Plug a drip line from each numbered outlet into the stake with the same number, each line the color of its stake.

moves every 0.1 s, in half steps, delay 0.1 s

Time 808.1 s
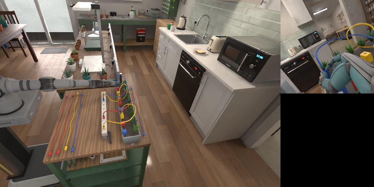C539 R459675504545529585588499453002t517528590i517548592m506538552e364633424

R494508470 B505512500
R494508473 B505510500
R494506477 B504508500
R496506483e501500477 B503507500
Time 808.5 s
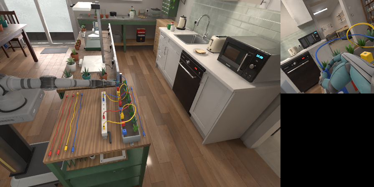C539 R459675504545529585588500453002t517528590i517548592m506538552e366631424

R497506488e502506482
Re502510489 B501502500
hold
hold
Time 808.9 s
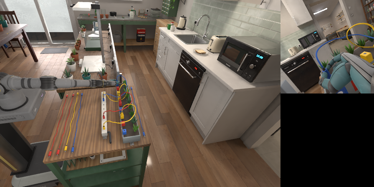C539 R459675504545529585588500453002t517528590i517548592m506538552e367630423

hold
hold
R502500499500500500500t501519490i504481485
R501504497t501521487i504479482
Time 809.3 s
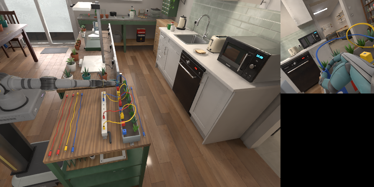C539 R459675504545529585588500453002t517528590i516548592m506538552e367631423

R499512498t502522486i505478481
R497522499
R496534501
R495540503
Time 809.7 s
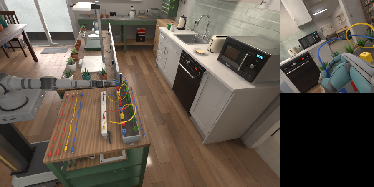C539 R459675503545528585588499453001t519530590i516548592m506538552e367631423

R493538505t499521486i505478483
R493532505
R496518505
R496508505
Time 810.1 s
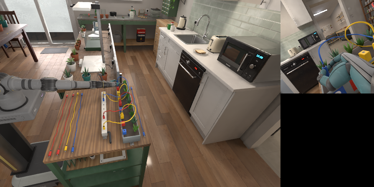C539 R459677503546528584588498453000t524531589i516548592m506538552e367633423

R498502504
R498500504
hold
hold
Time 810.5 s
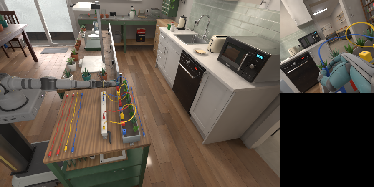C539 R459676503545529584588499453000t522531589i515549592m506538552e367632423

hold
R497502499t498511494i503487492
R497500499t501500500i500499500
Rt500499500i500501500
R497500499t500499500i500501500
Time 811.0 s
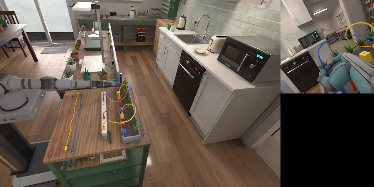C539 R459676503545529585588499453002t522530590i515550593m506538552e367631423

R497494499t499499499i500501499
R497486499t500498499i500502499
Rt497494501i500505499m500499504
Rt494494501i499505499m500498506
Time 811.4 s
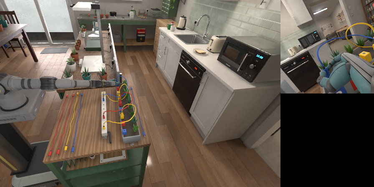C539 R459675503545529585588500453005t522528589i515552592m506538553e367630422

Rt494497501i499503500m500499507
Rm500500505
Rt498501500i500499500m500500504
hold
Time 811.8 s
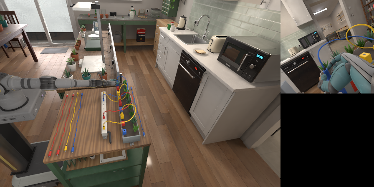C539 R459674503545529585588500453010t516524590i514556592m506536560e367630422

hold
hold
R500498500
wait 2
R502500499t500504500i501495500
hold
R502498499i501495500
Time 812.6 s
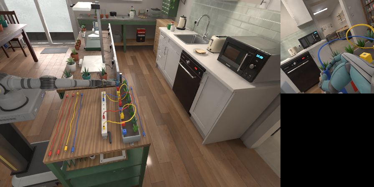C539 R459674503545529585588500453006t515526590i515553592m506536562e367630422

R502498499i500495500
Rt500502500i499500500
R501502497t500502498i501496497
Rt501508495i502491494m500500498
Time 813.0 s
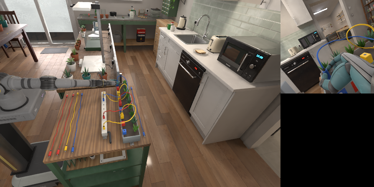C539 R459674503545529585588500453003t515528591i515550592m506536562e367630422

Rt501512493i503487492m500500497
hold
Rt501513493i503487493m500500497
Rm500500497
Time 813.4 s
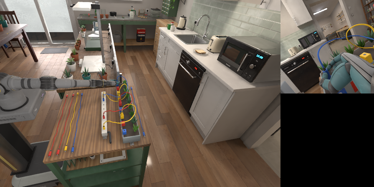C539 R459674503545529585588500453002t515528590i515549591m506536559e367630422

R498500501t501516491i503484491
Rt503521486i505480485m500500497
R497504502t503522485i505479484
R495512503t503524484i505478484m500500498
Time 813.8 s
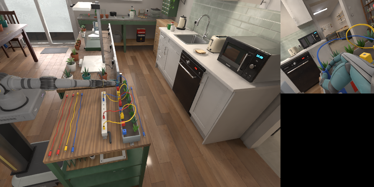C539 R459674503545529585588500453002t515528590i516549591m506536555e367630422

R495522503m500501498
R496532505
R497538502t501522485i505477482
R497536502
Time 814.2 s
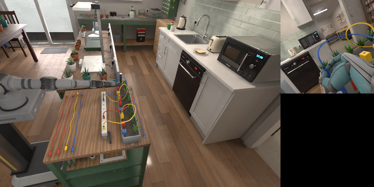C539 R459676504545528585588499453000t518530590i515549592m506537553e367631423

hold
R497520502
R498514501
R498512501
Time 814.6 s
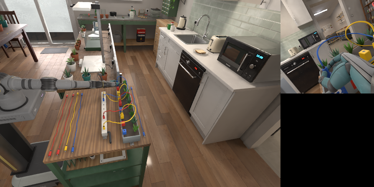C539 R459677504545528584588498453000t519530590i516549592m506537553e367633424

hold
hold
R498506501
R499500498
hold
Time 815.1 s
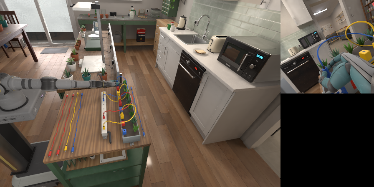C539 R459677504545529584588499453000t518530590i516549592m506537553e367632423

R499500498
R499502498501500502500
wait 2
Rt501517489i504482487
Rt500506497i501493497
Rt500499500i500500501
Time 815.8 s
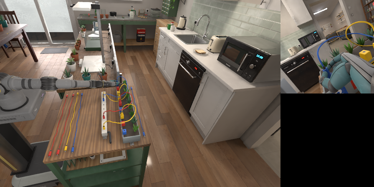C539 R459676504545529585588500453000t517530590i515549592m506537553e367631423

Rt500499500i500501500
Rt500498500i500502500
Rt500498500i500502499
Rt499494501i499506499m500500501
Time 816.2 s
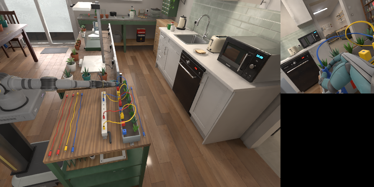C539 R459677503545529585588500453004t517528590i515551593m506537553e367631423

Rt498493500i499507498m500499505
Rt497496500i499505499m500500505
Ri500501500m500500505
Rm499500505
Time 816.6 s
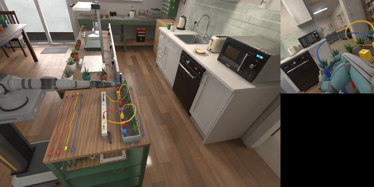C539 R459677504545529585588500453013t515522590i514558591m506537558e367632423

hold
R498496494
R486488473m500500501
R473478443497500499500
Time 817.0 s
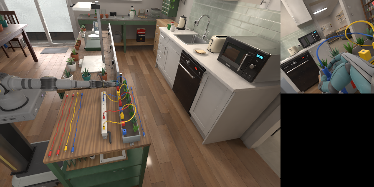C539 R458677503545529585588500453012t514522590i515557592m505536562e367631423

R460468409482494502500
R453464385465488505500
R449468368448484509500
R449476361439482510500
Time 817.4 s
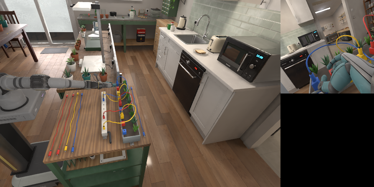C539 R452672487541540582590495457012t514522590i515557592m505536562e366619409

R451484357436482510500
R454488357437482511500
R454494357439482510500
R454498357442482511500
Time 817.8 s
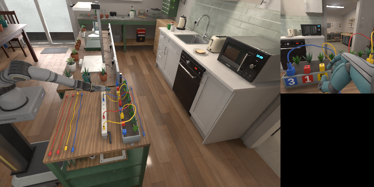C539 R443670462530570565595487470012t514522590i515557592m505536562e356596400

R455502356444482509500
R456504358446484510500
R456508358448484509500
R458510360450484508500
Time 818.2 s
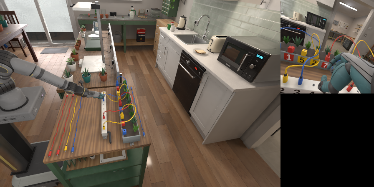C539 R434671436521589541598484485012t514522590i515557592m505536562e345584398

R458514360451486507500
R458516360452486508500
R459518361454486507500
R457520362455486509500
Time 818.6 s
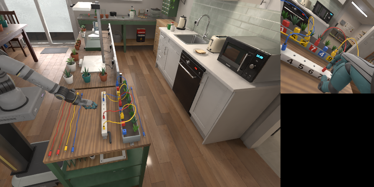C539 R426674411514598514599486499012t514522590i515557592m505536562e338579395

R457524362457488508500
R457528362457488508500
R460532363456488506500
R459534366457488508500
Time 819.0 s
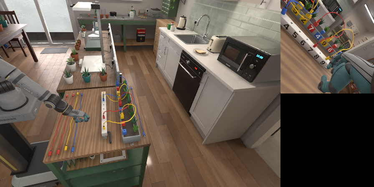C539 R419678385510599489599491510012t514522590i515557592m505536562e334578391

R462538373458488507500
R464542384461488507500
R474544412472492505500
R481540440482496502500
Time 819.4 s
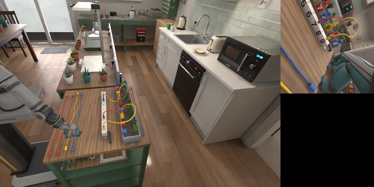C539 R412685363508593465598498519012t514522590i515557592m505536562e335581387

R491526470491498501500
hold
hold
hold
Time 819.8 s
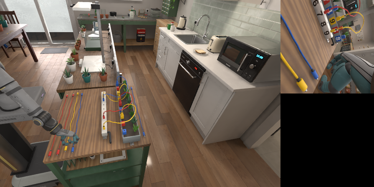C539 R410690357508591460598500520012t514522590i515557592m505536562e337584385

hold
hold
R501500502
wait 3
R500508500500486500500
R502518499500472500500
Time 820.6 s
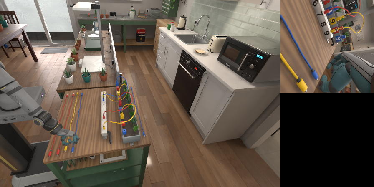C539 R411690357508591460598500521012t514522590i515557592m505536562e337584386

R499526498501456502500
R501528497502446499500
R502532492501450497500
R503532486499462496500e411624391
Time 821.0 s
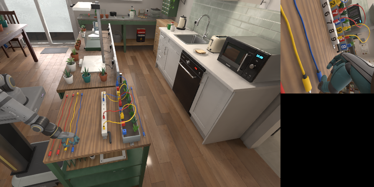C539 R411695358517592464589501546012t514522590i515557592m505536562e329591370

R503532491499478498500e452590441
R502532499e491542480
R501524504500510500500
R501514504500526500500
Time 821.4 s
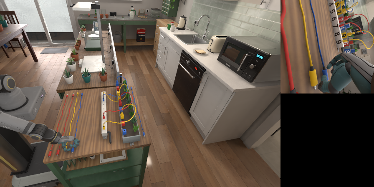C539 R411700356523591467582501557012t514522590i515557592m505536562e319608356

R501502502500538500500
R502500499500542500500
R501498497500544500500
R502498496500542500500
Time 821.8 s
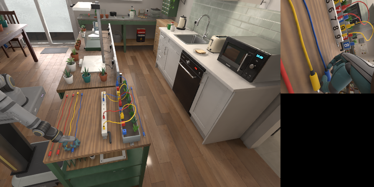C539 R411701356515592463592500539011t514522590i515556591m505536562e333596369

R502496496499530498500
Ri499502502
hold
Ri499501500
